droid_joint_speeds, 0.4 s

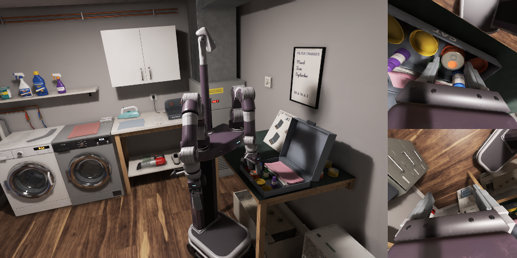R joints 47 25 21 87 8 48 -99, 369 -486 1071, 7 8 -99, -72 69 0, 94. L joints -36 6 64 100 -36 16 149, 279 72 920, 4 17 -98, -98 22 0, 61. Torso joints 801. Base. Camera 993 -1002 1724, -71 60 -37, 66 75 -8

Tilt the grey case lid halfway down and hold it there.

[-0.38, -0.50, 0.12, 0.50, 0.23, -0.15, 0.13, 0.00, 0.58, -0.42, -0.57, 0.75, 0.48, 0.20, -0.69, 0.35, 0.000, 0.000, 0.000, 0.000]
